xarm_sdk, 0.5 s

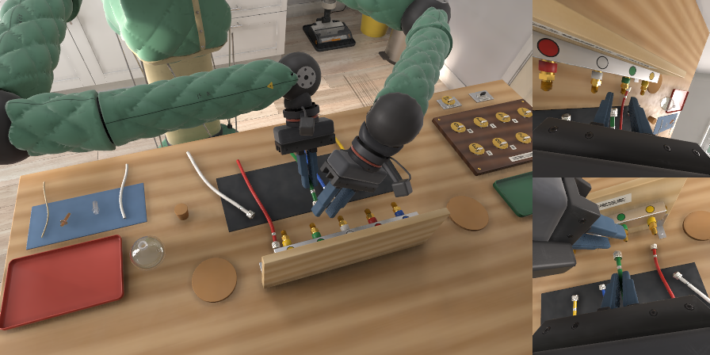R 783 97 104, 57 -7 -82, -13 -99 -1, 7. L 859 91 109, 13 -55 -83, -11 -84 54, 28. Camera 1117 -151 675, -53 24 -81, 40 92 1
right.set_servo_cartesian([783.3, 97.0, 104.5, -179.6, -35.0, -7.7])
right.set_gripper_position(52)
left.set_servo_cartesian([859.0, 91.2, 109.1, 146.9, -9.6, -1.2])
left.set_gripper_position(219)

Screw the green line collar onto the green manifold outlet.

right.set_servo_cartesian([793.9, 74.5, 80.9, -180.0, -50.6, -7.5])
right.set_gripper_position(0)
left.set_servo_cartesian([857.9, 87.5, 107.4, 145.6, -9.7, -0.7])
